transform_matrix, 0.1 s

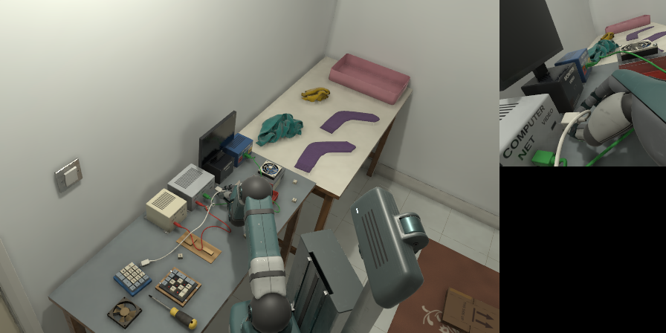R -7 -699 56, 45 -74 -50, -83 -55 6, 7, tips 15 31 124, 15 62 125, 6 45 62. Base. Camera 396 516 1388, -29 -68 -68, -95 30 10
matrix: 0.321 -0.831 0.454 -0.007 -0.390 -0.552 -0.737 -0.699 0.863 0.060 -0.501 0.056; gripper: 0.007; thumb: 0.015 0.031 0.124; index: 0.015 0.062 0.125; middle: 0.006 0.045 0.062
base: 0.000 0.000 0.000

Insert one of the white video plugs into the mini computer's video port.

matrix: 0.296 -0.837 0.460 -0.005 -0.423 -0.547 -0.723 -0.701 0.856 0.019 -0.516 0.054; gripper: 0.000; thumb: 0.015 0.038 0.122; index: 0.016 0.055 0.123
